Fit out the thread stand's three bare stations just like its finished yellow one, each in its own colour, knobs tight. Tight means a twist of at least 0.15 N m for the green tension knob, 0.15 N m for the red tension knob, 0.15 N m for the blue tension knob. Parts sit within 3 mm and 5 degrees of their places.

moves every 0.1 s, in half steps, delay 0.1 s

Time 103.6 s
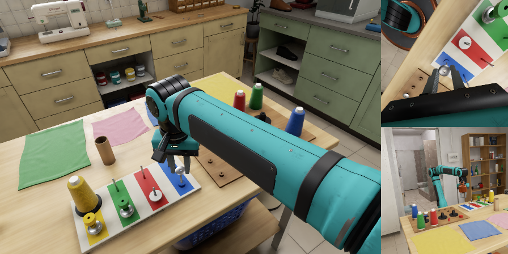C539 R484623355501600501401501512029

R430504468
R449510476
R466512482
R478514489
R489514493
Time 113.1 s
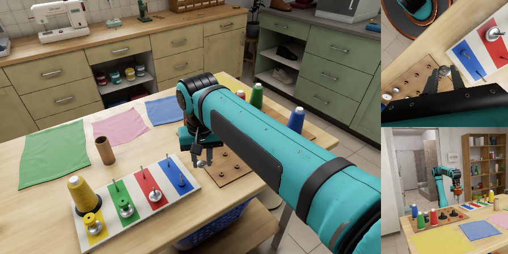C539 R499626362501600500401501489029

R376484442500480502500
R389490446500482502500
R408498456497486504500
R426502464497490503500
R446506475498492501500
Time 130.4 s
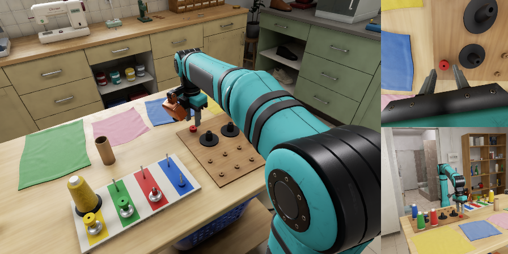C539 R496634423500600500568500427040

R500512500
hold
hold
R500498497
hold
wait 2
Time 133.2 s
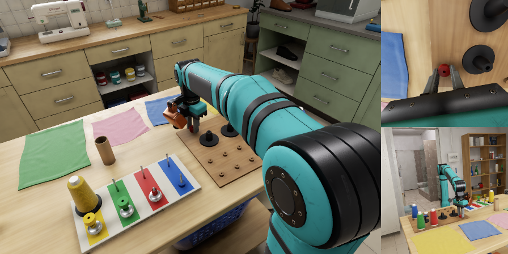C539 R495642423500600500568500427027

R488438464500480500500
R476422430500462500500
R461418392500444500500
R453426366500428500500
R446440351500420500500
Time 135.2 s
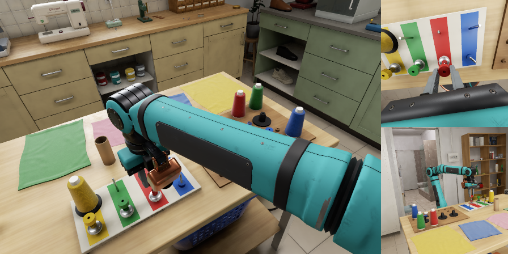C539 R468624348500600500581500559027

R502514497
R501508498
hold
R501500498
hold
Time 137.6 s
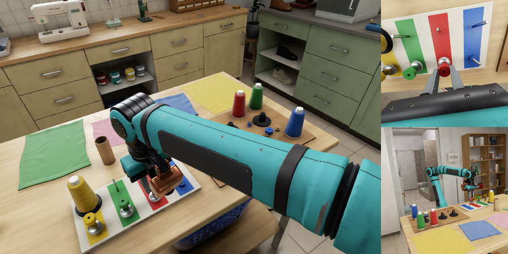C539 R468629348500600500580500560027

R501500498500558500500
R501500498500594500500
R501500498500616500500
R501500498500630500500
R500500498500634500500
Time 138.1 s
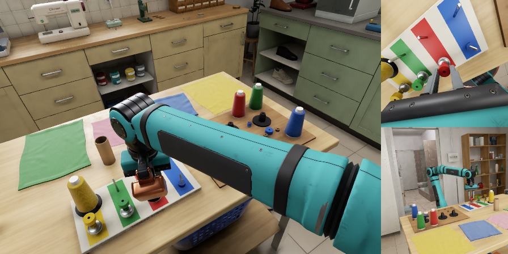C539 R468629348500600500600500509027

R500500500500634500500
R500500500500636500500
R500500500500636500500
R500500500500636500500
R500500500500634500500
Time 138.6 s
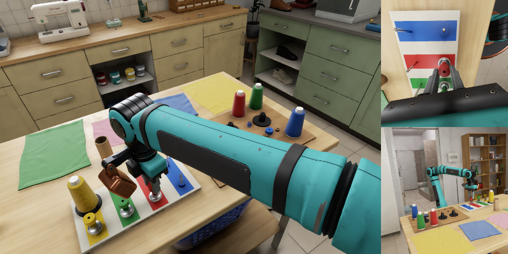C539 R468629348500600500561500421027

R502500501500634500500
R502500501500634500500
R502500500500636500500
R502500500500636500500
R502500500500636500500
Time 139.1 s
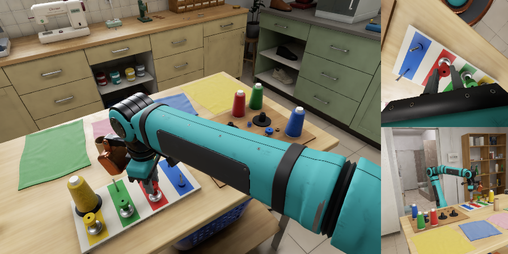C539 R468629348500600500467500406026

R503500501500634500500
R503500500500634500500
R503500500500634500500
R503500499500636500500
R504500499500636500500
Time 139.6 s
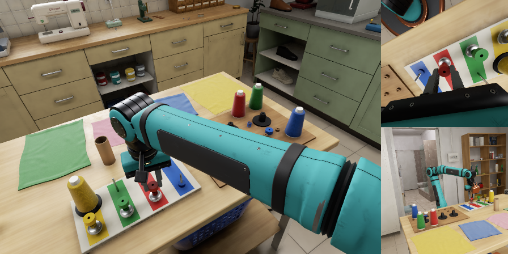C539 R468629349500600500403500477026

R504500499500634500500
R504500498500634500500
R503500497500634500500
R503500496500636500500
R503500498500636500500
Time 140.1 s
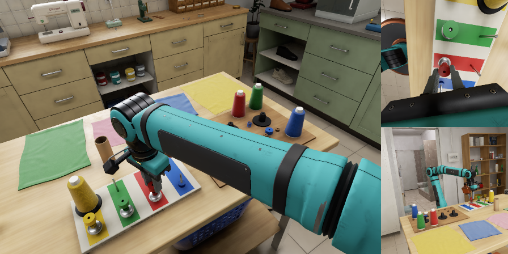C539 R468629348500600500421500562026

R503500497500634500500
R502500496500634500500
R501500496500634500500
R502500496500628500500
R502500498500590500500
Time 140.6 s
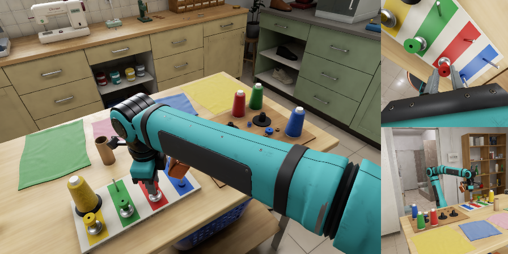C539 R468629348500600500519500598026

R501500498500548500500
hold
hold
hold
hold
R500500500500488500510
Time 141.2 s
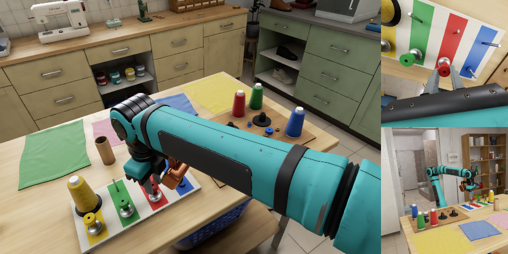C539 R468629348500600500548500588026

R500500500500472500507
R500500500500438500500
R500498500500404500500
R501498497500382500500
R502498498500372500500
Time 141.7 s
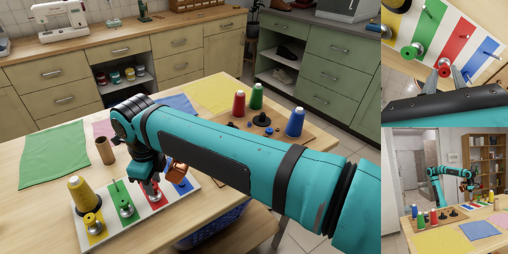C539 R468630348500600500519500598033

R502498498500372500500
R502498498502370500500
R501498498502370501500
R501498498502370501500
R501498499500372500500
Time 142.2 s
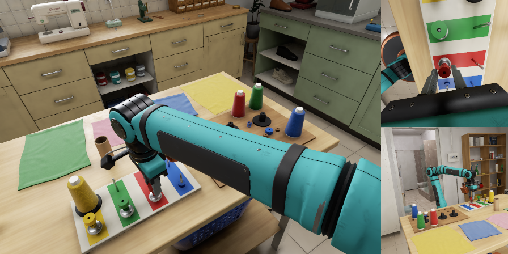C539 R468630348500600500431500573033

R502498499500372500500
R502498499500370500500
R502496500500370500500
R502498498500370500500
R502498498500372500500
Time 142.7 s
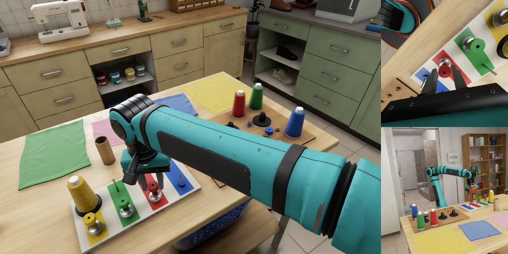C539 R468630348500600500401500485033

R503498499500370500500
R501498498499370502500
R501498498499370502500
R502498499500372500500
R502498499500372500500
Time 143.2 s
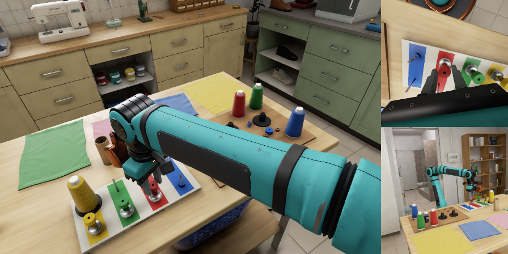C539 R468630348500600500455500411033

R501498498500370500500
R502498498500370500500
R502498498500370500500
R503498499500372500500
R500498500500372500500
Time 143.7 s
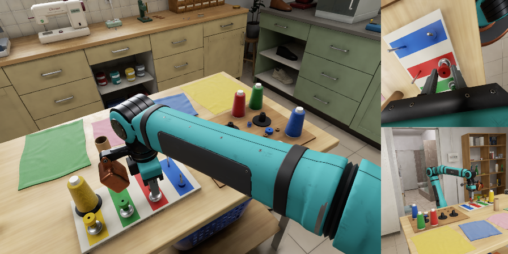C539 R468630348500600500548500412033

R500498500500370500500
R502498499500370500500
R502498499499370498500
R501498497499372498500
R502498498500370500500
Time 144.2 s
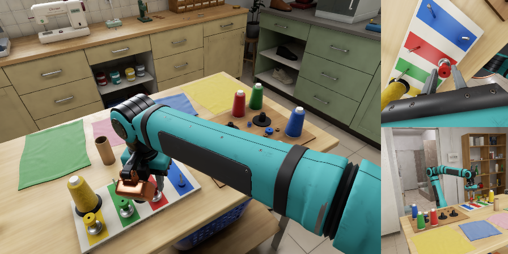C539 R468630348500600500599500488033

R502498498500378500500
R502498499500414500500
R501498498500454500500
hold
hold
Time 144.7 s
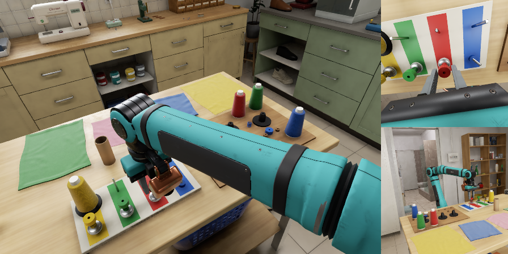C539 R468630348500600500580500559033

hold
hold
R501498498500500500485
hold
hold
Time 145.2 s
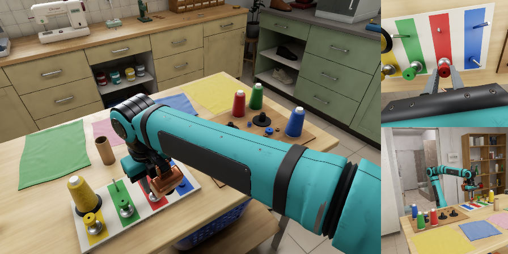C539 R468630348500600500579500561027

hold
R501498498500516500500
R501498498500542500500
R501498498500574500500
R501498498500604500500
R502498501500622500500
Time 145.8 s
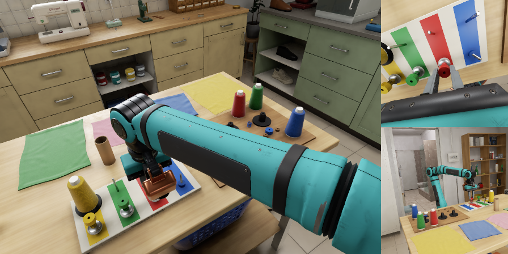C539 R468630348500600500593500537027

R502498501500632500500
R502498500500634500500
R502498500500636500500
R502498499500636500500
R502498499500636500500
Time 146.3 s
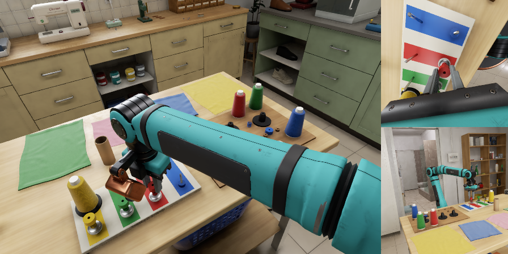C539 R468630348500600500583500444027

R502498499500634500500
R503498500500634500500
R503498499500634500500
R502498499500636500500
R502498498500636500500
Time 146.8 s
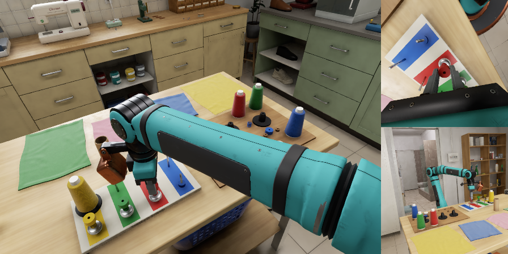C539 R468630348500600500497500400027

R502498500500636500500
R502498499500634500500
R502498499500634500500
R501498499500634500500
R501498498500636500500
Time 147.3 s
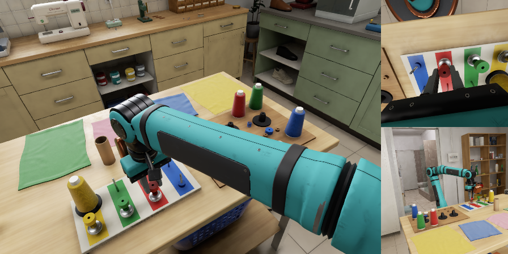C539 R468630348500600500414500448027

R503498499500636500500
R502498499500636500500
R502498498500636500500
R502498498500634500500
R501498497500634500500
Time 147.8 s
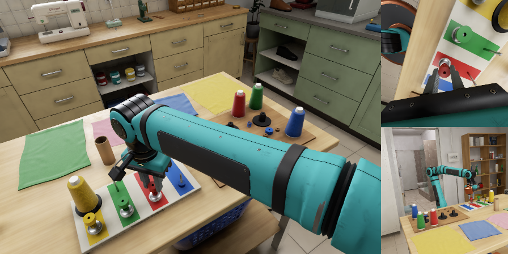C539 R468630348500600500411500545027

R502498499500634500500
R501498499500636500500
R501498498500636500500
R501498498500636500500
R500498498500636500500
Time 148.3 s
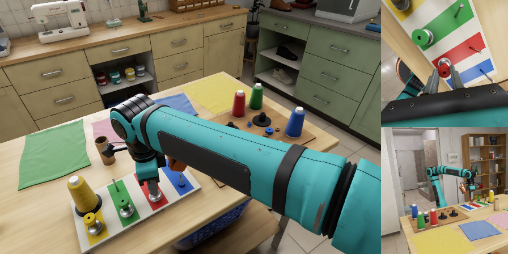C539 R468630348500600500489500599027

R502498498500612500500
R502498500500568500500
hold
hold
hold
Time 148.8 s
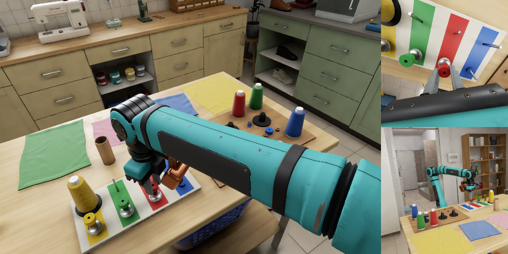C539 R468630348500600500547500588027

hold
R502498499500490500510
R502498499500474500506
R502498499500438500500
R501498497500404500500
R501498497500382500500
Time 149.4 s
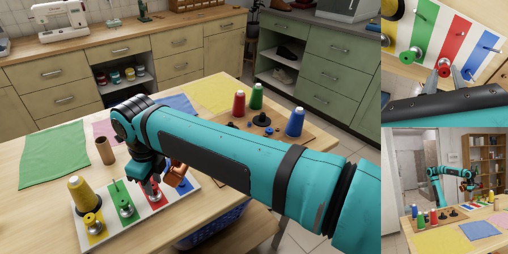C539 R468630348500600500534500594033

R502498498500374500500
R502498498502372500500
R500498498502370500500
R501498498502370501500
R501498498500370500500
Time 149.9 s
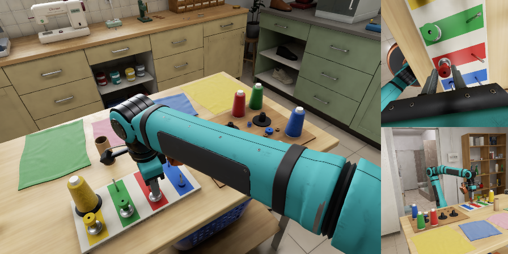C539 R468630348500600500447500585033

R501498499500370500500
R502498499500370500500
R502498499500370500500
R502498500500372500500
R502498498500372500500
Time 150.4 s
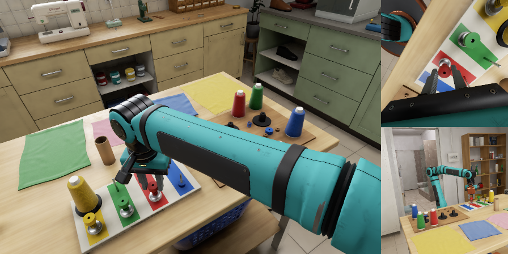C539 R468630348500600500400500504033

R502498498500372502500
R503498499499370502500
R503498499500370500500
R501498498500370500500
R502498499500370500500
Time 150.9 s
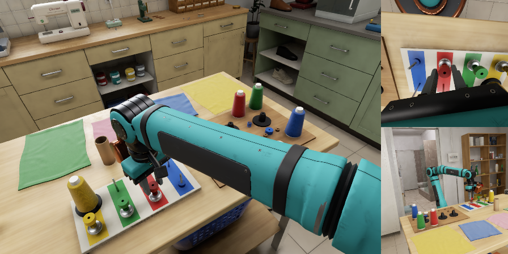C539 R468630348500600500439500421033

R502496499500370500500
R502498499500372500500
R502498498500372500500
R500498498500372500500
R501498498500370500500
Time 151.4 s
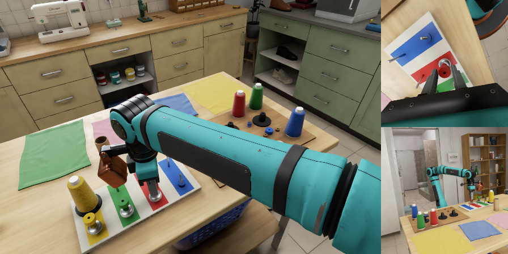C539 R468630348500600500530500404033

R501498498500370500500
R501498498498370499500
R502498499499370498500
R502498499500370500500
R502498499500372500500
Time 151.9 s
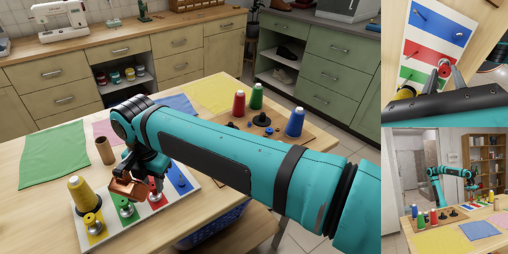C539 R468630348500600500595500470033

R502498498500372500500
R500498498500378500500
R501498498500412500500
hold
hold
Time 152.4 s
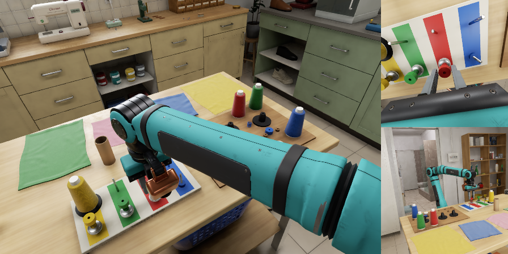C539 R468630348500600500583500555033

hold
hold
hold
R503498500500500500486
hold
hold
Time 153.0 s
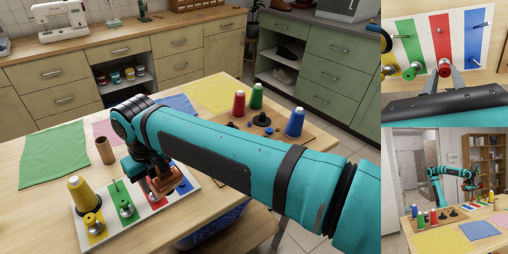C539 R468630348500600500580500561027

hold
R501498498500514500500
R501498498500542500490
R501498498500574500500
R501498498500604500500
R503498499500622500500
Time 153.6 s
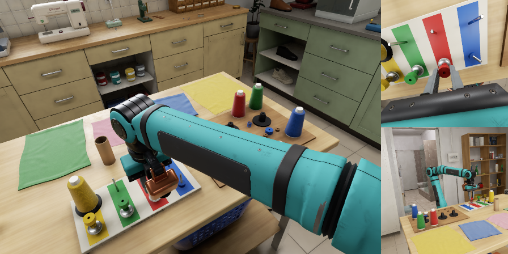C539 R468630348500600500590500543026

R502498499500632500500
R502498498500634500500
R502498500500634500500
R502498499500634500500
R502498499500636500500
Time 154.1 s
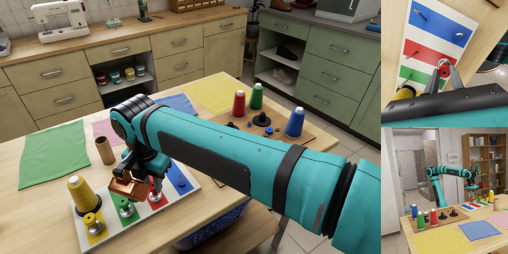C539 R468630348500600500588500452026

R502498499500636500500
R501498498500636500500
R501498498500636500500
R502498499500634500500
R502498498500634500500
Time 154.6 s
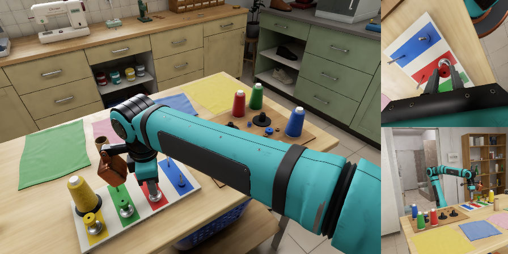C539 R468630348500600500507500400026

R502498500500634500500
R502498499500636500500
R502498499500636500500
R501498499500636500500
R501498498500636500500
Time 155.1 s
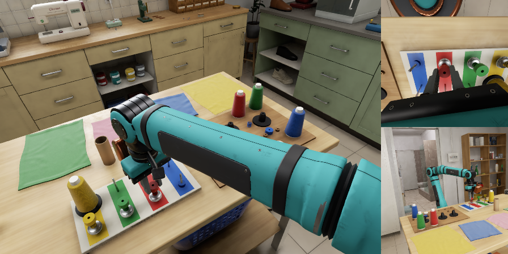C539 R468630348500600500420500440026

R503498499500634500500
R502498499500634500500
R502498498500634500500
R502498500500636500500
R502498499500636500500
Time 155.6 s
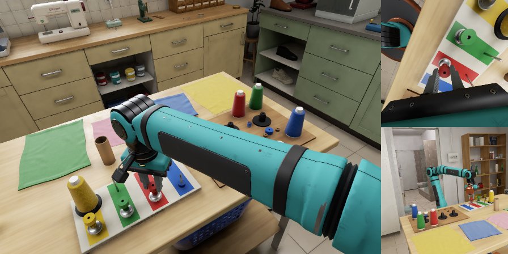C539 R468630348500600500406500535026

R502498499500636500500
R501498499500636500500
R501498498500634500500
R503498499500634500500
R502498498500634500500
